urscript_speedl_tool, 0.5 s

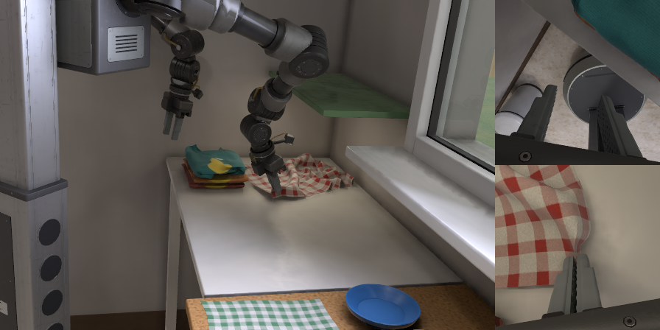R 135 606 1585, 38 89 25, 54 0 -84, 2. L -202 509 1736, -17 98 -4, 59 7 -81, 44. Base. Camera 1386, 3 32 95, 100 -8 0

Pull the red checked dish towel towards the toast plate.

speedl(in_tool([-0.089, 0.071, -0.043, 0.12, -0.06, -0.27]), a=5) # right
rq_move(254) # right
speedl(in_tool([0.000, 0.000, 0.000, 0.00, 0.00, 0.00]), a=5) # left
rq_move(152) # left
set_base([0.000, 0.000, 0.000])
